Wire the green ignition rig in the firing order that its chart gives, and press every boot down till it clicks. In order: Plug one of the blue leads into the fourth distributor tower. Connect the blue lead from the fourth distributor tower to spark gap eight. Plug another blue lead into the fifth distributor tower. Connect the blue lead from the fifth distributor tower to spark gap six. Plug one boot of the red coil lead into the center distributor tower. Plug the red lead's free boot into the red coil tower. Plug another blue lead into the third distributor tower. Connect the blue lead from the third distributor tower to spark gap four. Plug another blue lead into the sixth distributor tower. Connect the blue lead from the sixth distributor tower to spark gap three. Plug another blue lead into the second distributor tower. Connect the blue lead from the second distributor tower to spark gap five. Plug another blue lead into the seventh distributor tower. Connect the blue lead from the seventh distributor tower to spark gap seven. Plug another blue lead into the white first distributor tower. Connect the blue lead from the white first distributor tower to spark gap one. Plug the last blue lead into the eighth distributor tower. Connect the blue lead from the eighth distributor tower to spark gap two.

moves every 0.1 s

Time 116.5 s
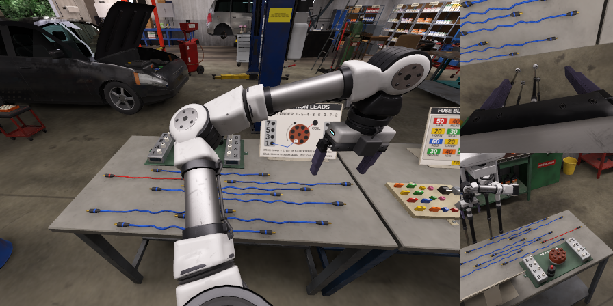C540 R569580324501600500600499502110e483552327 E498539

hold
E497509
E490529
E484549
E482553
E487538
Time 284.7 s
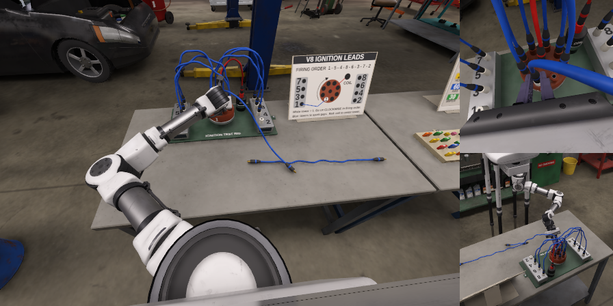C553 R487624410493568573599499511015e429596302 E494552

R500515501e500504499
Re500502500
R500510501498500500500
R500508501
R500504501
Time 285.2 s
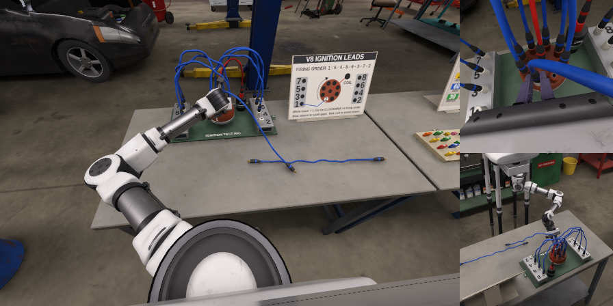C553 R487625410493567574599499511015e429595302 E494552

R500501501
R500499501
R500498501
hold
hold
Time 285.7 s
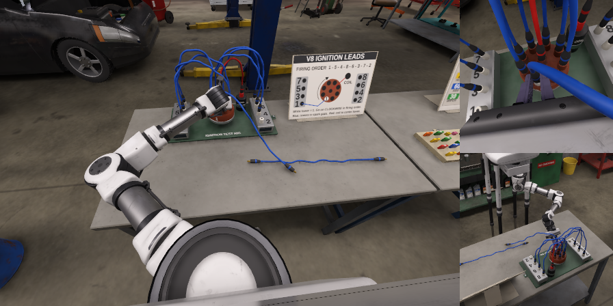C553 R487625410493569572599499511015e429595302 E494552

hold
R500500500500500500500
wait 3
R500500500500500500510
hold
hold
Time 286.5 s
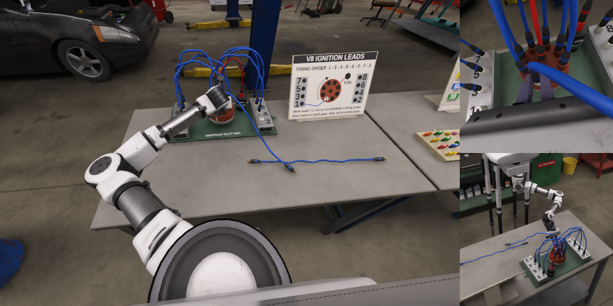C553 R487625410493569572599499511015e429595302 E494552

hold
hold
hold
hold
R500497497
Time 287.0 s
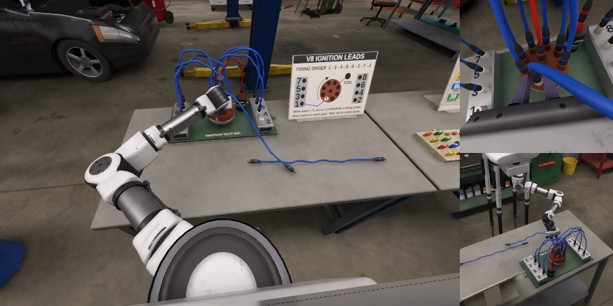C553 R487625410493569572599499511025e429595302 E494552

R501493494501500500500
R503489488499499499500
R506487481495498497500
R514489475489496495500e502489505
R524494470484494493505e508487513
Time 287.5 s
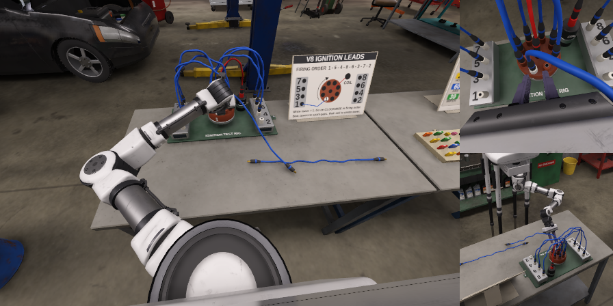C553 R490620402494574567599496514025e429592302 E494552

R534501466480492491500e515491520
R543508463478491489500e520499523
R548513463477491489500e526505526
R550517464476491489500e527508525
R550518465475490488500
